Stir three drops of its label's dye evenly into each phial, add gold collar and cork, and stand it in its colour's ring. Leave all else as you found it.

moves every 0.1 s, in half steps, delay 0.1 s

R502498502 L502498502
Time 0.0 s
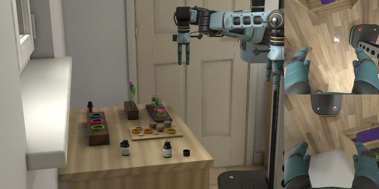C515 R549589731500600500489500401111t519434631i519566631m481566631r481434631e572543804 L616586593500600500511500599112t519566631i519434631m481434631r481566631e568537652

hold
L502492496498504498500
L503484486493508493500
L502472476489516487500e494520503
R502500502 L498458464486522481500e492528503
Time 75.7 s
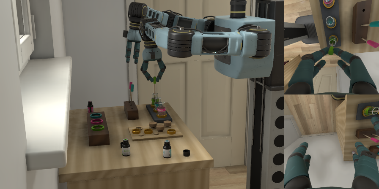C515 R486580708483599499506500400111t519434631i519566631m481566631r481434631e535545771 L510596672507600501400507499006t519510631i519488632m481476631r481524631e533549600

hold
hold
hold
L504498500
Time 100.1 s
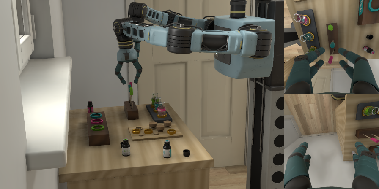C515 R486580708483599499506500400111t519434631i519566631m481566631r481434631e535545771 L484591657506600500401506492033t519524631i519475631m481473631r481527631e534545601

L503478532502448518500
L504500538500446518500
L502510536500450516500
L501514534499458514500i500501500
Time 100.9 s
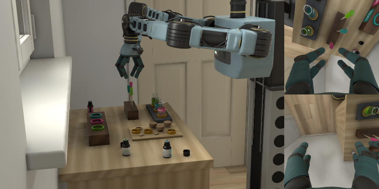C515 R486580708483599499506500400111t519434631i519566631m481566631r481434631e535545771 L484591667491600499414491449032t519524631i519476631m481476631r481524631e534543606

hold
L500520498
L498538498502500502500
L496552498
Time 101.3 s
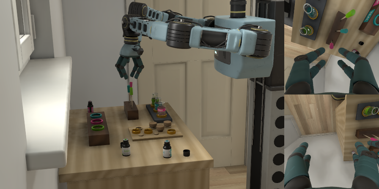C515 R486580708483599499506500400111t519434631i519566631m481566631r481434631e535545771 L484592667491600498415491448032t519524631i519476631m481476631r481524631e534543606

L498548496
L500532498
L502516498
hold
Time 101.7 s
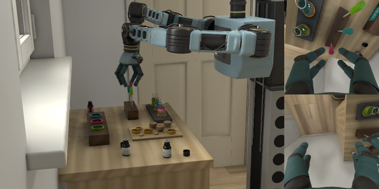C515 R486580708483599499506500400111t519434631i519566631m481566631r481434631e535545771 L483600667490600499415491448032t519524631i519476631m481476631r481524631e533547605

hold
hold
Lt500493500i500508500
Lt500485500i500513500
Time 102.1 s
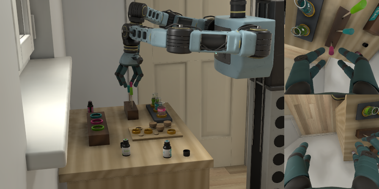C515 R486580708483599499506500400111t519434631i519566631m481566631r481434631e535545771 L483600667490600499415491448030t519523631i519477631m481476631r481524631e533547605

Li500513500
hold
hold
Lt500496500i500508499
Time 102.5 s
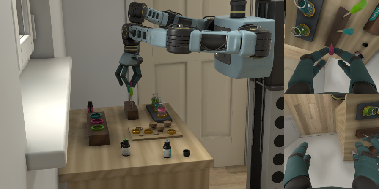C515 R486580708483599499506500400111t519434631i519566631m481566631r481434631e535545771 L483600667490600499415491448009t519512631i519487632m481476631r481524631e533547605

Lt500494499i500511497
Lt500492499i500514496
Lt500491497i500515494
Lt500489495i500517492
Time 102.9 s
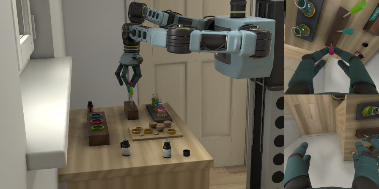C515 R486580708483599499506500400111t519434631i519566631m481566631r481434631e535545771 L483600667490600499415491448007t519511633i519488633m481476631r481524631e533547605

Lt500489493i500516492
hold
hold
hold
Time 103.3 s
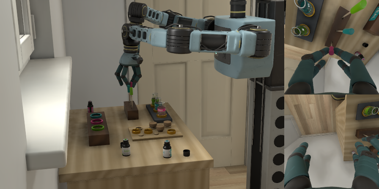C515 R486580708483599499506500400111t519434631i519566631m481566631r481434631e535545771 L483600667490600499415491448006t519511631i519488632m481476631r481524631e533547605

L504480498e500484504
L506460499
L508428499
L514408497
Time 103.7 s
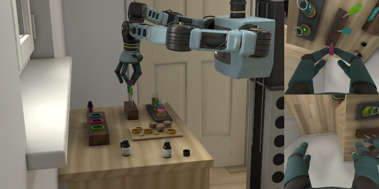C515 R486580708483599499506500400111t519434631i519566631m481566631r481434631e535545771 L483595667490600499415491448006t519511631i519488632m481476631r481524631e533544605

L526404483500500498500
L541414466500500496500
L562438438499500494500e513472428
L580458416501500492500e520484398
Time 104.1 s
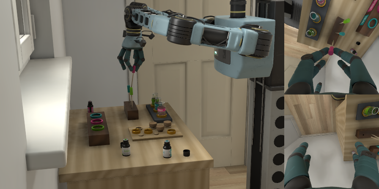C515 R486580708483599499506500400111t519434631i519566631m481566631r481434631e535545771 L489580663491600499415492448006t519510630i519488632m481476631r481524631e535538599

L593480400501500490500e526496383
L596494396501500488500e534506382
L591508403499500488500
L580516416499500490500
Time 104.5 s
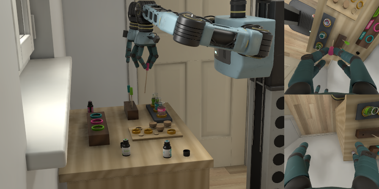C515 R486580708483599499506500400111t519434631i519566631m481566631r481434631e535545771 L505578646496600500414497448006t519510630i519488632m481476631r481524631e541537579

L562516434499500492500
L545514451
L527508471
L515504486500500496500
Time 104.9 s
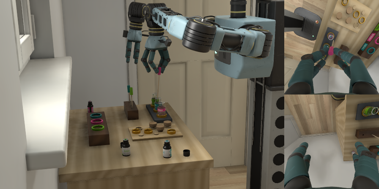C515 R486580708483599499506500400111t519434631i519566631m481566631r481434631e535545771 L513580637499600500414499448006t519510630i519488632m481476631r481524631e546540569

hold
L502500500
hold
hold
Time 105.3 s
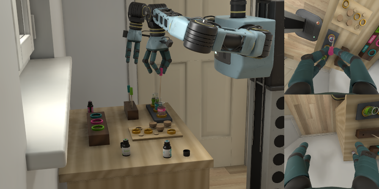C515 R486580708483599499506500400111t519434631i519566631m481566631r481434631e535545771 L513580637500600500414500448006t519510630i519488632m481476631r481524631e546540569

hold
L502510498505500491500
L500524498511500485500
L500546498514500482500
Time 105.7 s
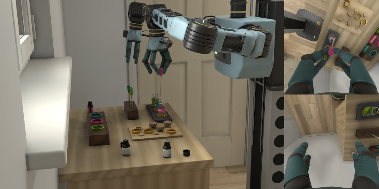C515 R486580708483599499506500400111t519434631i519566631m481566631r481434631e535545771 L514581637503600501414503448006t519510630i519488632m481476631r481524631e546540569

L500564500513500489500
L500568500507500509500
L498562498496500524500e510516483
L503546494479500508500e489500515
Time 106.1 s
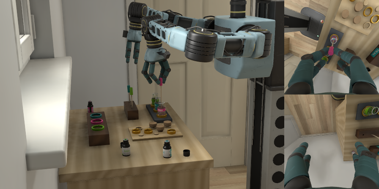C515 R486580708483599499506500400111t519434631i519566631m481566631r481434631e535545771 L513591637505600507414508449006t519510630i519488632m481476631r481524631e546547567

L507530491470500479500e470494545
L508512501501500468500
L505500510536500478500
L499494506534500517500
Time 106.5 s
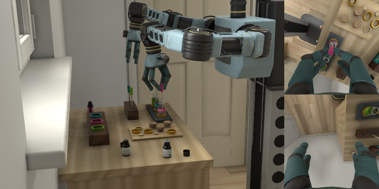C515 R486581708483599499506500400111t519434631i519566631m481566631r481434631e535545771 L514596636514599501415512448006t519510630i519488632m481476631r481524631e544547570

L496492496504500544500
L499498492472500523500
L505504493462500482500
L506504501496500464500
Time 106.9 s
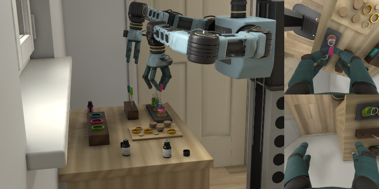C515 R486580708483599499506500400111t519434631i519566631m481566631r481434631e535545771 L513596636501600503414502449006t519510630i519488632m481476631r481524631e547548565

L505498508534500475500e514524479
L500494504534500515500e532508455
L498492496504500544500
L501498492472500523500
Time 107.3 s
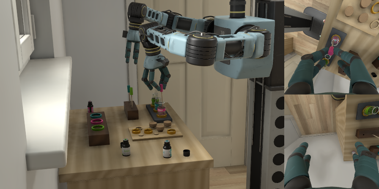C515 R486580707483599499506500400111t519434631i519566631m481566631r481434631e535545771 L513596637504599511414509449006t519510630i519488632m481476631r481524631e548549564

L505504493462500482500
L506504501496500464500
L503498510534500475500
L498492504534500515500
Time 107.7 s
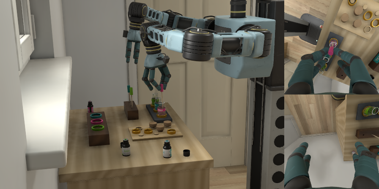C515 R485581709483599499506500400111t519434631i519566631m481566631r481434631e535545771 L513597637515599505415515449006t519510630i519488632m481476631r481524631e545549568

L498492496504500544500
L501498492470500523500
L505504493460500484500
L506504501496500464500
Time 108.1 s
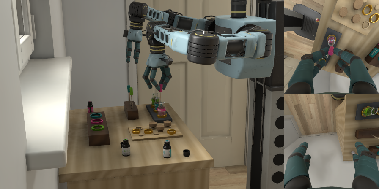C515 R486580708483599499506500400111t519434631i519566631m481566631r481434631e535545771 L513596636504600499414503449006t519510630i519488632m481476631r481524631e545548568

L503498510536500474500e514524479
L500494504534500515500
L498492496504500544500
L501498492472500523500
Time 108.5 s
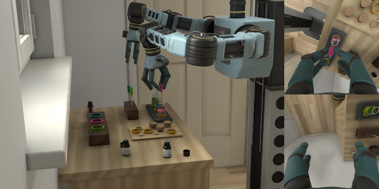C515 R486580707483599499506500400111t519434631i519566631m481566631r481434631e535545771 L513596637504599510414509449006t519510630i519488632m481476631r481524631e547550564

L505504493462500482500
L506504501496500464500
L503498510534500477500
L498494504534500515500
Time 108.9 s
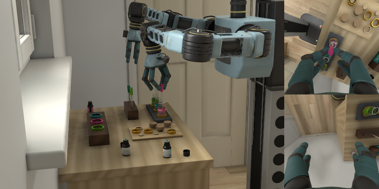C515 R485581709483599499506500400111t519434631i519566631m481566631r481434631e535545771 L513596637515599505415515449006t519510630i519488632m481476631r481524631e545550568

L498492496504500544500e523486470
L501498492470500523500
L507504493462500482500
L506504501496500462500
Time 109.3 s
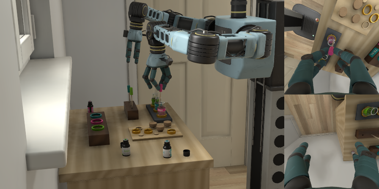C515 R486580708483599499506500400111t519434631i519566631m481566631r481434631e535545771 L513596636504600499414503449006t519510630i519488632m481476631r481524631e545547568

L503498508536500474500
L498494504534500515500
L498492496504500544500
L501498492470500523500
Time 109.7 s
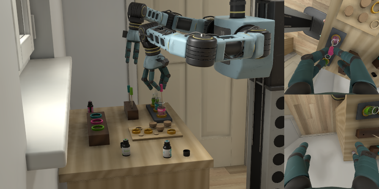C515 R486580708483599499506500400111t519434631i519566631m481566631r481434631e535545771 L513596637509599512415514450006t519510630i519488632m481476631r481524631e546551566

L505504493460500484500
L506504503496500464500e479502530
L503498510536500474500
L500492504534500515500
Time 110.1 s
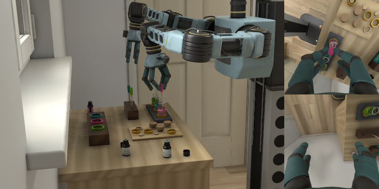C515 R485581709483599499506500400111t519434631i519566631m481566631r481434631e535545771 L513597637513599501415512449006t519510630i519488632m481476631r481524631e544549570

L497492494504500544500
L501498492470500523500
L505506493462500482500
L506504503496500464500
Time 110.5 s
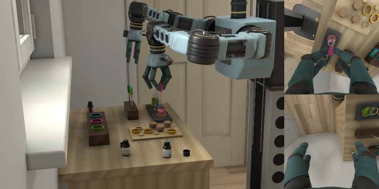C515 R486580707483599499506500400111t519434631i519566631m481566631r481434631e535545771 L513596636501600502414502449006t519510630i519488632m481476631r481524631e547549565

L503498510536500474500
L498492504534500515500e533512450
L497492494504500544500
L501498492470500523500
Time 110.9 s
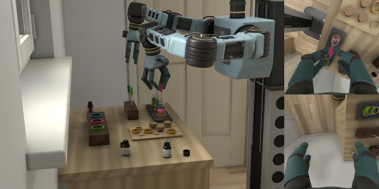C515 R485580708483599499506500400111t519434631i519566631m481566631r481434631e535545771 L513596637509599512415514450006t519510630i519488632m481476631r481524631e546551566

L507506493462500484500
L506504503496500464500
L503498510536500474500
L498492504534500515500
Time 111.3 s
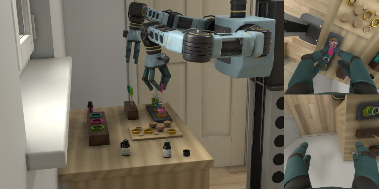C515 R485581709483599499506500400111t519434631i519566631m481566631r481434631e535545771 L513596637515599505415515449006t519510630i519488632m481476631r481524631e545550568

L497492494504500544500
L501498492470500523500
L505506493460500482500e463476556
L506504503494500464500
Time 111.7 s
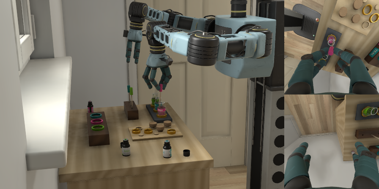C515 R486580707483599499506500400111t519434631i519566631m481566631r481434631e535545771 L513596636501600502414502449006t519510630i519488632m481476631r481524631e547550565

L505498510536500474500
L500492504534500515500
L497492494504500544500
L501498490470500523500
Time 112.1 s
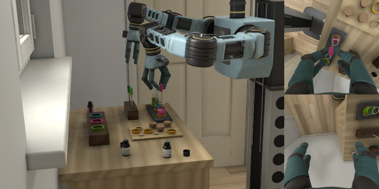C515 R486580708483599499506500400111t519434631i519566631m481566631r481434631e535545771 L513596637509599512415513450006t519510630i519488632m481476631r481524631e546551566

L505504493460500484500
L504504502489500469500
L503500506522500482500
L502496504526500501500
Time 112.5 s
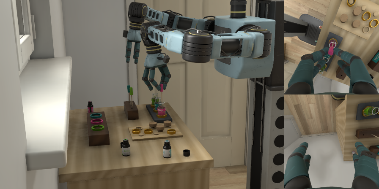C515 R485581709483599499506500400111t519434631i519566631m481566631r481434631e535545771 L513596637512599501415511449006t519510630i519488632m481476631r481524631e544550569

L504498496509500511500
L502498498
hold
hold
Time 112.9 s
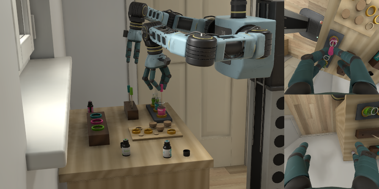C515 R486580708483599499506500400111t519434631i519566631m481566631r481434631e535545771 L513596636508600505414509449006t519510630i519488632m481476631r481524631e546551567

hold
hold
hold
L504480500e498484504
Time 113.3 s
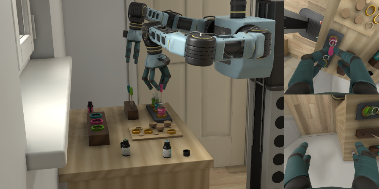C515 R486580708483599499506500400111t519434631i519566631m481566631r481434631e535545771 L513596636508600505414509449006t519510630i519488632m481476631r481524631e546550567

L502458500
L502426500
L498410502
L486420518
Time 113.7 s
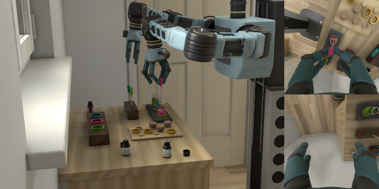C515 R486580708483599499506500400111t519434631i519566631m481566631r481434631e535545771 L513588637508600505414509449006t519510630i519488632m481476631r481524631e546547567

L469446535
L444482562
L422508582
L407526598e454496621
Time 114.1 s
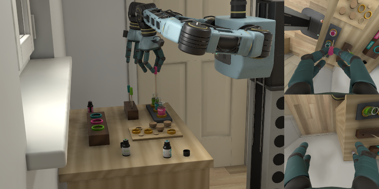C515 R486580708483599499506500400111t519434631i519566631m481566631r481434631e535545771 L507580643508600505414510449006t519510630i519488632m481476631r481524631e542542575

L404532602
L411534595
L422534584
L440532564
